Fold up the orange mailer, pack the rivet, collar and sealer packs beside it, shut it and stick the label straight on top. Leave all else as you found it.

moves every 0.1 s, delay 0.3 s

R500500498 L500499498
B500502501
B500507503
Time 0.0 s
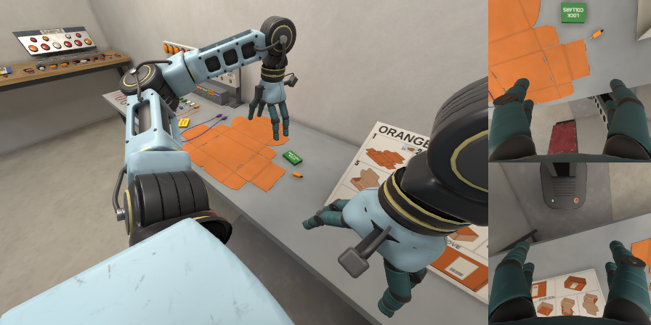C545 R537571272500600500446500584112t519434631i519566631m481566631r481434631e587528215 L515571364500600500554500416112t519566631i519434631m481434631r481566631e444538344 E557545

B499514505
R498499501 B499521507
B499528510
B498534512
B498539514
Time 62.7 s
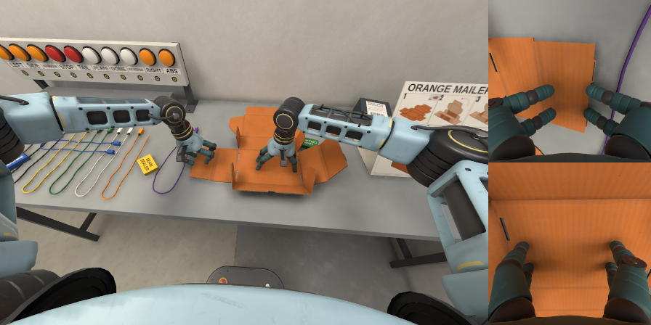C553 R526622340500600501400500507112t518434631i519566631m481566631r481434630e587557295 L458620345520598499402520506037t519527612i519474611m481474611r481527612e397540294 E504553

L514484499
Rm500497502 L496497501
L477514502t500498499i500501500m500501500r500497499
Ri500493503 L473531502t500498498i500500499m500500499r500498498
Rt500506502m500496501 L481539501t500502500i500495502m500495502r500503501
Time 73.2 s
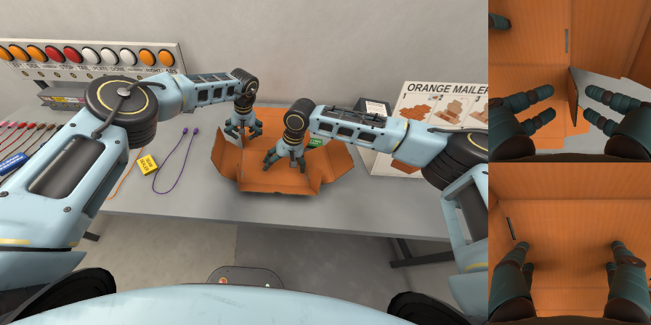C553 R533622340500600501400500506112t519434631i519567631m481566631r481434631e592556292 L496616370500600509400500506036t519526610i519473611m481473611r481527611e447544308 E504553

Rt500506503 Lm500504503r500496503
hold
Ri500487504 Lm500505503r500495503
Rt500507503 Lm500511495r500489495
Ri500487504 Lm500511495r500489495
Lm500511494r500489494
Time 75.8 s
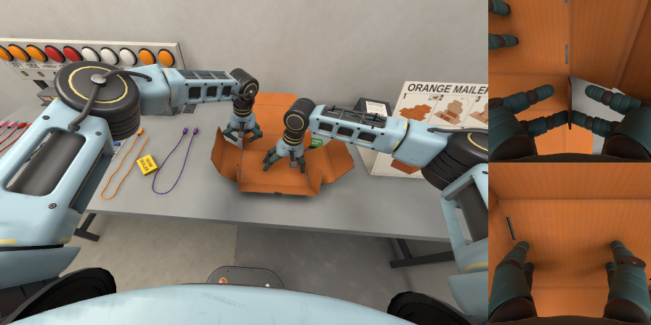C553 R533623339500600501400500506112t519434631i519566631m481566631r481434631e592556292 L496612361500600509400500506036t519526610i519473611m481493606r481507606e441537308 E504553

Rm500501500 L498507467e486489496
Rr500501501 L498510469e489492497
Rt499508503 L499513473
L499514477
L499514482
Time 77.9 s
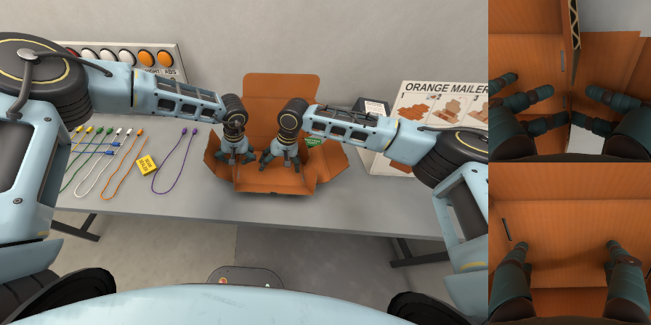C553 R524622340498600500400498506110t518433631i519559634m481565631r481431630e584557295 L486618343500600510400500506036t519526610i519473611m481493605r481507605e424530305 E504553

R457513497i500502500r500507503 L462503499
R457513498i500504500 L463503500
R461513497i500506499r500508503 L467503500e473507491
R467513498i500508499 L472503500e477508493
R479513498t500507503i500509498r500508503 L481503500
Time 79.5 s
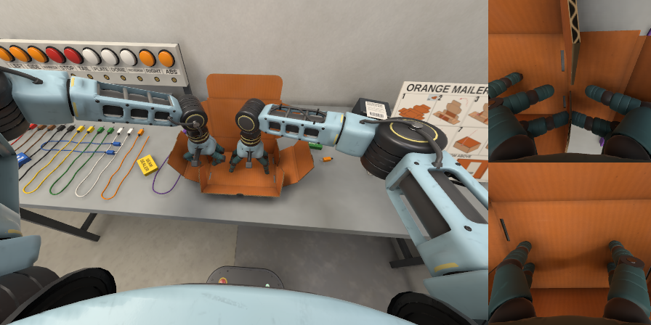C553 R501623339500600500400500506111t519437631i519564631m481567630r481437631e567558301 L464619342501600509400500507036t519526610i519473611m481493604r481507604e407531299 E504553

R512441483505500500500t500512495i500488500m500488500r500512496
R518439479505499500500t500511491i500488496m500489496r500512491
R527450474504499500500t500517483i500487489m500488489r500516485e534474488
R539470467503500499500t500515485i500483482m500483482r500515484
R546491463t500511489i500486484m500485484r500512487
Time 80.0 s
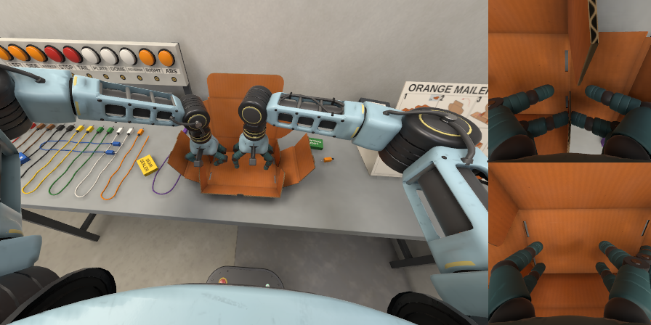C553 R505606333500600506400500506072t519458627i519546630m481546631r481457628e575550299 L466619341501600509400500506036t519526610i519473611m481493604r481507604e408531298 E504553

R548508462t500503496i500490489m500489489r500505495
R539520466t500501498i500496495m500496495r500503496
R526528473i500499500m500501500r500501500
R513531480t500506497i500492497m500492497r500509496
R504531486t500501500i500499500m500499500r500500499
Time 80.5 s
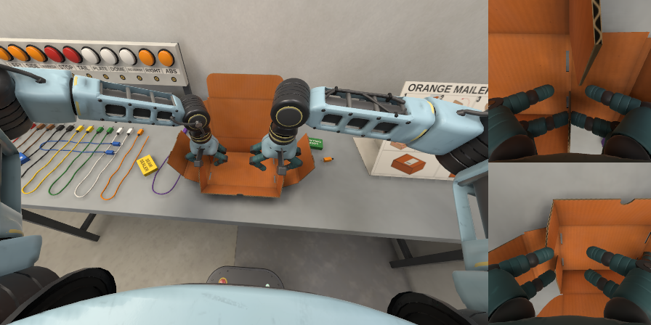C553 R521602320500600510400500506038t518473611i519527612m481527612r481473612e593547290 L466618341501600509400500506036t519526610i519473611m481493604r481507604e408531298 E504553

R501525491t500499501i500500499m500500499
R500515494t500497501
hold
hold
hold
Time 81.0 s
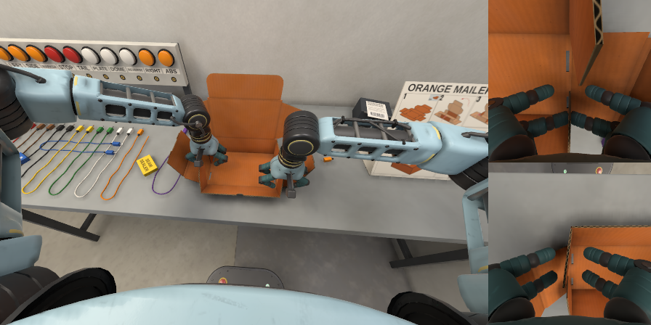C553 R524613314501600509400500506036t519474611i519526611m481526611r481474610e597552288 L466619341501600509400500506036t519526610i519473611m481493604r481507604e408531298 E504553

hold
hold
hold
R500499499
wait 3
Rm500495503r500504503
hold
Rm500495503r500505503
Rm500489495r500511495
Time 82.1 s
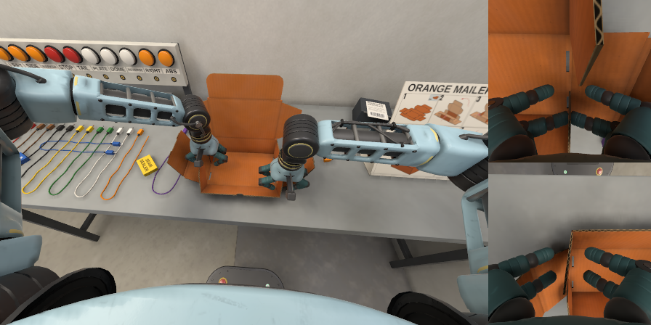C553 R524613314501600509400500506036t519474611i519526611m481525613r481475612e597552288 L466619341501600509400500506036t519526610i519473611m481493604r481507604e408531298 E504553

Rm500489495r500511495
Rm500489494r500511494
Rm500490493r500510494
Rm500491494r500509495
Rm500492495r500508496
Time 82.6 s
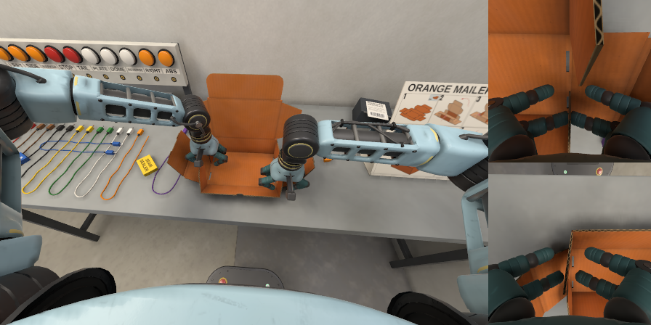C553 R524613314501600509400500506036t519474611i519526611m481511609r481488608e597552288 L466619341501600509400500506036t519526610i519473611m481493604r481507604e408531298 E504553

Rm500492495r500508495
Rm500492493r500508493
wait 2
R500500502
R500501505 L499503499
R500502511
R500504516
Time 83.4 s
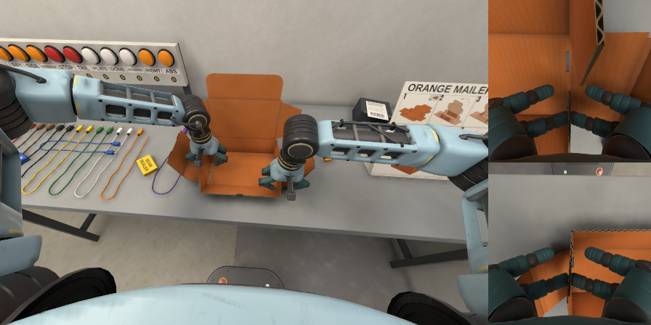C553 R524613314501600509400500506036t519474611i519526611m481507605r481493605e597552288 L466619341501600509400500506036t519526610i519473611m481493604r481507604e408531298 E504553

R500507520
R501510522e495500504
R501513521e495501504 L500502500
R501515519e494503504
R501515516e495508503
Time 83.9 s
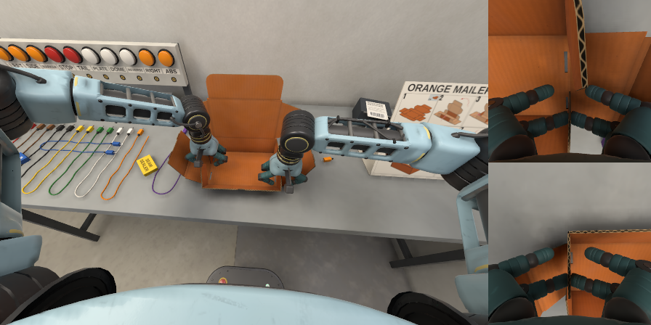C553 R524615321501600509400500506036t519474611i519526611m481506604r481493604e595553289 L466619341501600509400500506036t519526610i519473611m481493604r481507604e408531298 E504553

R501514512e497506502
R501511507e497504502
R501507503e498504501
hold
hold
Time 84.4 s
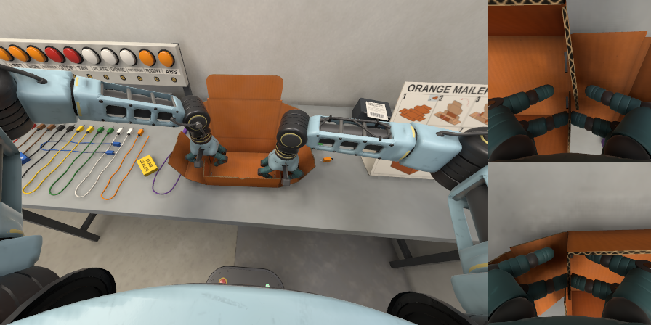C553 R525619327501600509400500506036t519474611i519526611m481506604r481493604e593554290 L466619341501600509400500506036t519526610i519473611m481493604r481507604e408531298 E504553

hold
hold
R500502499 Lt500494507i500504504
hold
Lt500493507i500505504
Lt500493506i500505503
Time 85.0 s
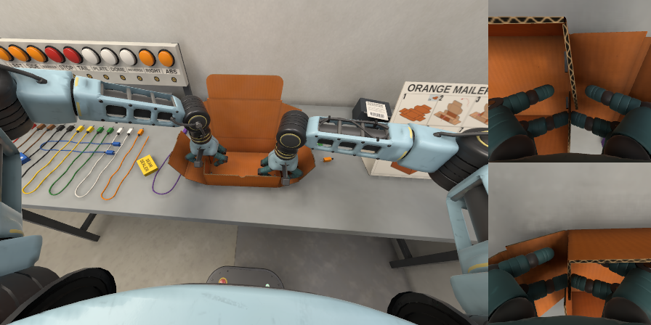C553 R525620327501600509400500506036t519474611i519526611m481506604r481493604e593555290 L466619341501600509400500506035t519525612i519474612m481493604r481507604e408531298 E504553

Lt500493506i500505503
Lt500492505i500505503
Lt500492504i500505503
Lt500492504i500505503
hold
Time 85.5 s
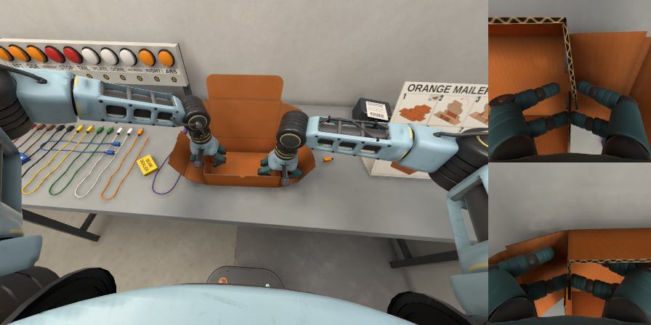C553 R525620327501600509400500506036t519474611i519526611m481506604r481493604e593555290 L466619341501600509400500506017t519514623i519481617m481493604r481507604e408531298 E504553

hold
Lt500495502i500506502
Lt500488497
Li500506502
Lt500484491i500506502
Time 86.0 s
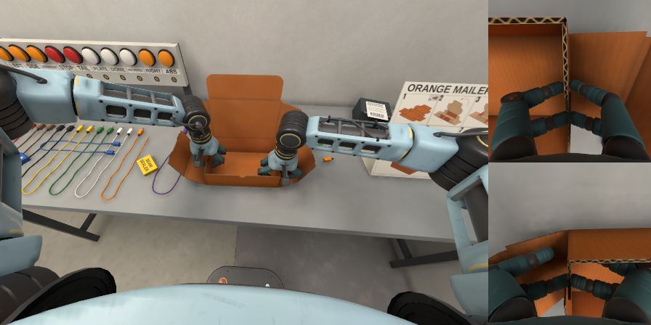C553 R525620327501600509400500506036t519474611i519526611m481506604r481493604e593555290 L466619341501600509400500506001t519505628i519488621m481493604r481507604e408531298 E504553

Lt500480487i500506502
Lt500480485
Lt500483487i500507501
hold
hold
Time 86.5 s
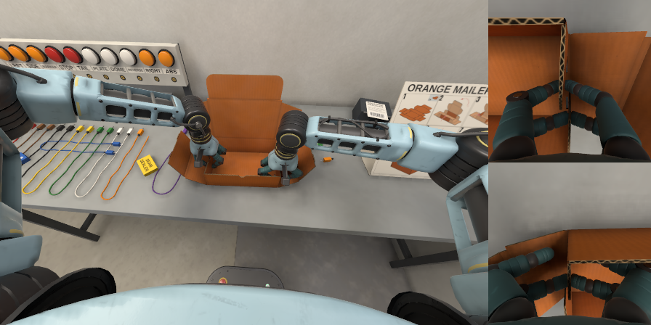C553 R525620327501600509400500506036t519474611i519526611m481506604r481493604e593555290 L466619341501600509400500506000t519496626i519483627m481493604r481507604e408531298 E504553

hold
hold
Rm500495497r500505497 L500502500501500500500
Rm500499499r500501499
Rt500499501i500501501m500501500r500499500 L500503500502500500500
Rt500498502i500503502m500503500r500497500 L500503499502499500500
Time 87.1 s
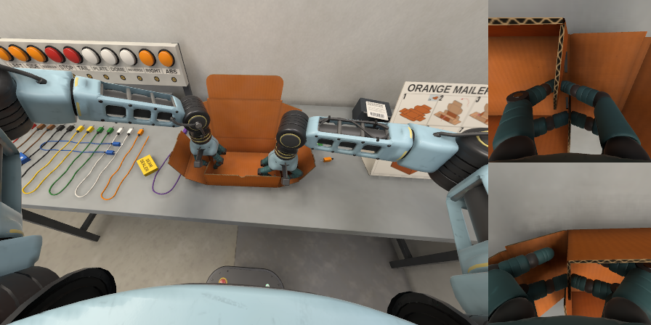C553 R525620327501600509400500506036t519474611i519526611m481506604r481493604e593555290 L466619341501600509400500506000t518493624i519479630m481493604r481507604e408531298 E504553

Rt500497502i500503503m500504500r500496500 L500503499503499500500
Rt500500499i500499500 Le499505501
Rt500502498i500498498m500505501r500495501 L500503499502500501500
Rm500513505r500488505
Rm500513506r500487506
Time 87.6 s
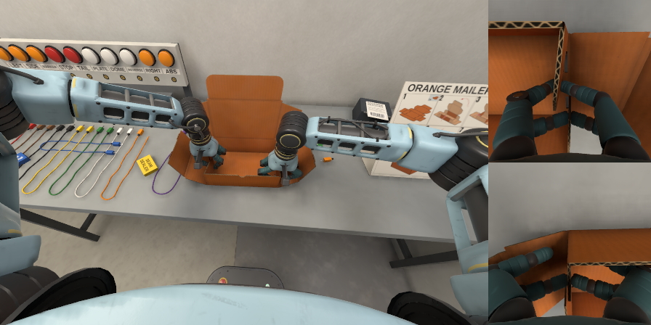C553 R525621327501600509400500506040t519472612i519528613m481510604r481489604e593555290 L466619341501599513400501506000t518493623i519479630m481493604r481507604e407530298 E504553

Rm500511505
Rr500494503
hold
R500492499m500502501r500498501
R500479499
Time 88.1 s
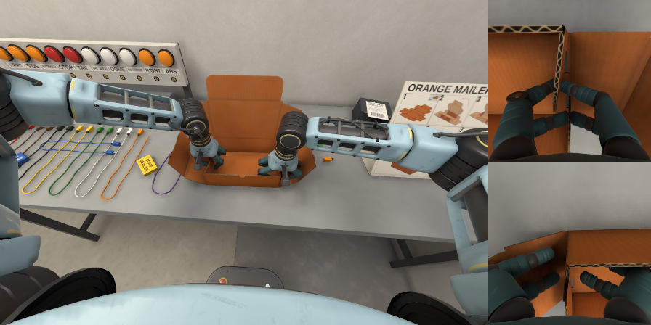C553 R525621327501600509400500506036t519474610i519526611m481524610r481476610e593555290 L466619341501599514400500506000t518493623i519479630m481493604r481507604e406531297 E504553

R502464501500500502500
R507452504499499504500
R516448509497499508500
R529449517495498513500
R541459519494498518500e531493473
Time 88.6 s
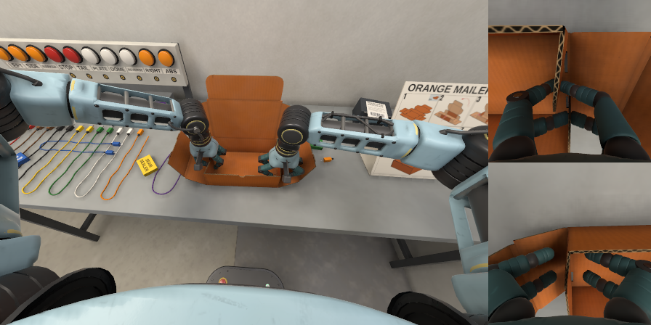C553 R525613327500600509400499506036t519474610i519526611m481526611r481474611e595552289 L466619341501599514400500506000t518493623i519479630m481493604r481507604e406531297 E504553

R552472517495498522500
R559487511497498524500
R565500505499499525500
R563516500501500523500
R556532498501500519500
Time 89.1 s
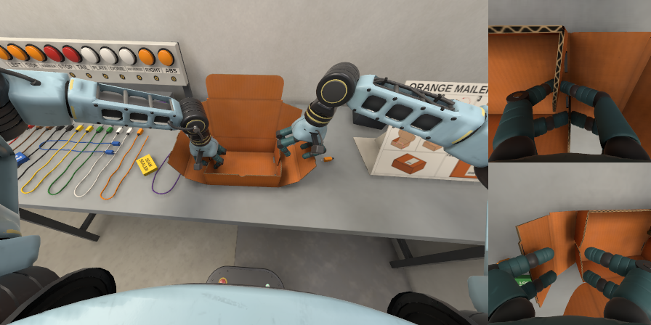C553 R539595334478597502403478504036t519474610i519526611m481526611r481474611e608549278 L466618341501599514400500506000t518493623i519479630m481493604r481507604e406531297 E504553

R538545498501500513500e514515473
R514552499e504513490 L499503500
R490544499500500503500
R470525500
R459503501
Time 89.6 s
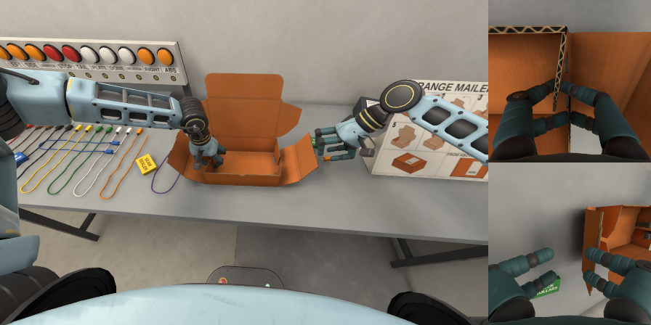C553 R560608334451587502413451503036t519474610i519526611m481526611r481474611e617557263 L466619341501599514400500506000t518493623i519479630m481493604r481507604e406531298 E504553

R456487501
R457479501
R458476501
R458478501
R459482501
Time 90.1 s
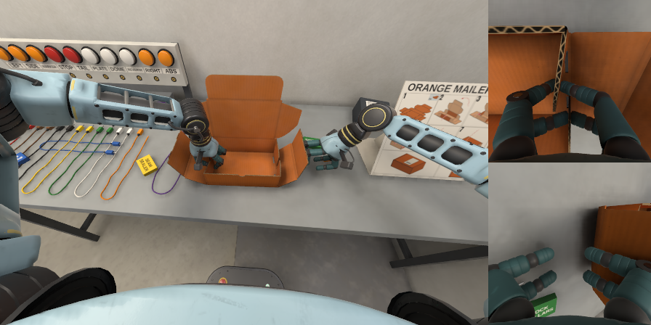C553 R546611335450587502413450503036t519474610i519526611m481526611r481474611e614559269 L466619341501599514400500506000t518493623i519479630m481493604r481507604e406531298 E504553

R460487501e484495521
R461492500e483495521
R464498500500500499500
R468504500501500497500m500501500
R475510500500500494500
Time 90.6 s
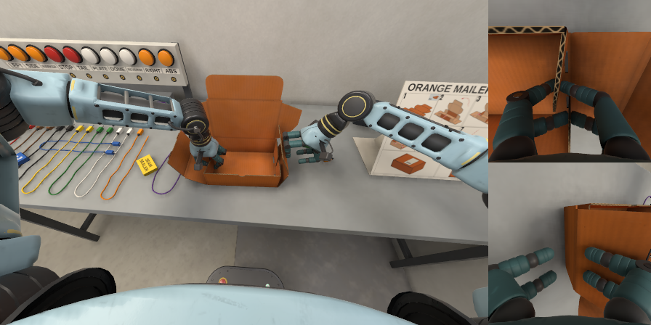C553 R531605336450587502413450503036t519474610i519526611m481526611r481474611e608557277 L466619341501599514400500506000t518493623i519479630m481493604r481507604e406531298 E504553

R483512500500500492500i500501500
R489512500500500491500m500502501
R494512500500500491500i500502501
R496512500500500491500m500502501
R496512500500500491500
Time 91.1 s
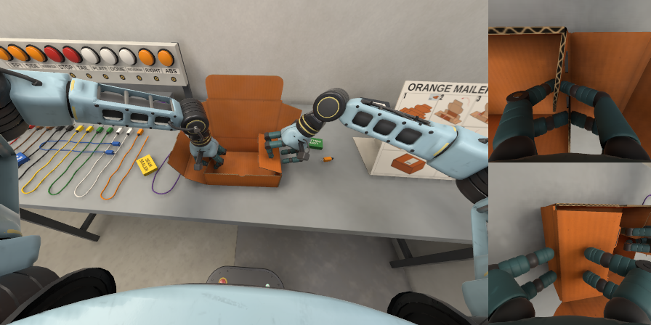C553 R520607336457590502410457503036t519474610i519526610m481526610r481474611e601556284 L466619341501599514400500506000t518493623i519479630m481493604r481507604e406531298 E504553

R496511500500500490500t500499501
R496511500500500490500
R496511499500500490500
R496511499500500491500i500502501m500501500
R496510499499500491500m500500499
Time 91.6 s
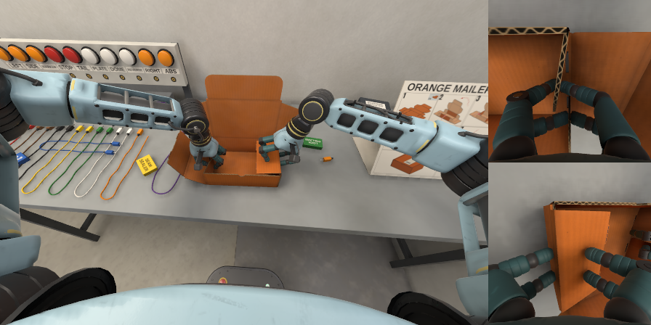C553 R520611336468595502405468504036t519474610i519526610m481526611r481474611e596555288 L466619341501599514400500506000t518493623i519479630m481493604r481507604e406531298 E504553

R496509499499500491500m500499500
R497509499499500491500m500499500
R497509499500500491500m500500501
R497509499500500491500i500501501m500501500
R497511499500500491500
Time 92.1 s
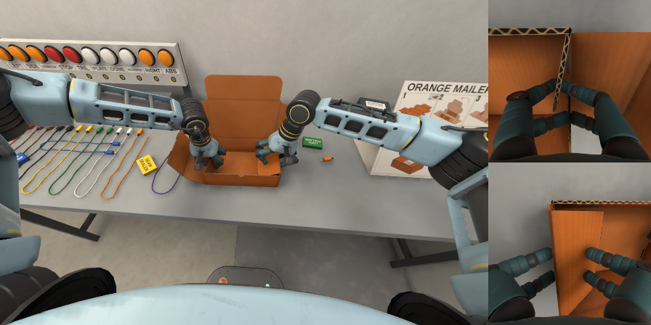C553 R520614336482598501402482504037t519473611i519527611m481526610r481474611e591554291 L466619341501599514400500506000t518493623i519479630m481493604r481507604e406531298 E504553

R498513499499500491500
R498515499499500492500
R499516499499500493500t500501499m500501501
R499517499500500494500
R499515499500499495500e491502504
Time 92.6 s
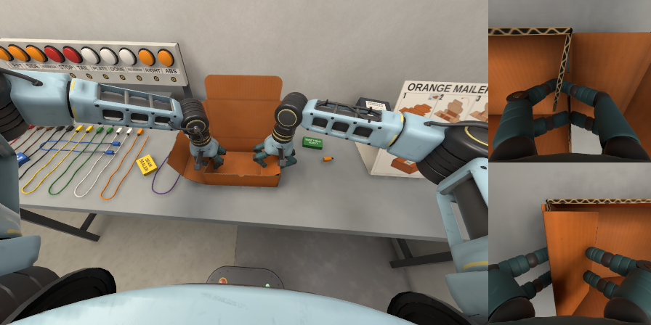C553 R520617336493600501400493504038t519473611i519527611m481526610r481473611e587554294 L466619341501599514400500506000t518493623i519479630m481493604r481507604e406531298 E504553

Ri500500499e495500502
hold
hold
hold
R503502499t500503499i500496499m500496499r500504499
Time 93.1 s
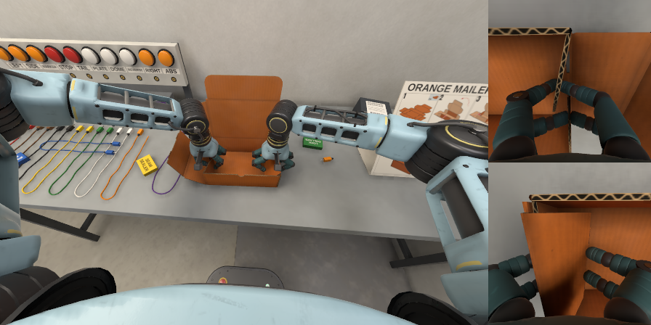C553 R520622336500600500400500504037t519474610i519527611m481527611r481473611e584555295 L466619341501599514400500506000t518493623i519479630m481493604r481507604e406531298 E504553

R507502499t500508496i500487494m500487494r500513494
R508502500t500513492i500480488m500480488r500520488
R506501500t500513492i500481487m500481487r500520487
R505499500t500509495i500486491m500487491r500515490
R504499499t500506496i500491495m500491495r500512493
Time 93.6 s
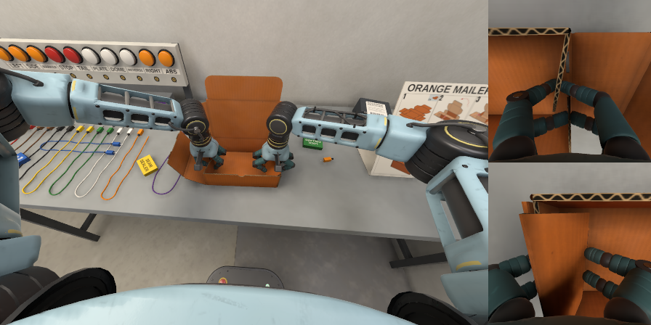C553 R522623336500600500400500504023t519480607i519519608m481519608r481480608e585555295 L466619341501599514400500506000t518493623i519479630m481493604r481507604e407531298 E504553

R503499499r500509495
R504499499r500508496
R504499499
R504499499
R504499499
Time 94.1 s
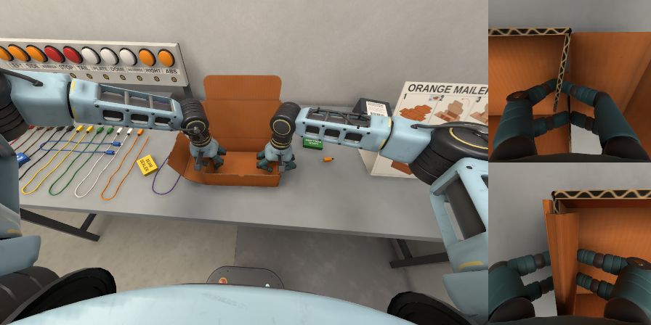C553 R524623336500600500400500504013t519485606i519514606m481514607r481485605e587555294 L466619341501599514400500506000t518493623i519479630m481493604r481507604e407531297 E504553

hold
Rr500507497
hold
hold
R497498499t500501498i500496497m500496497r500503498
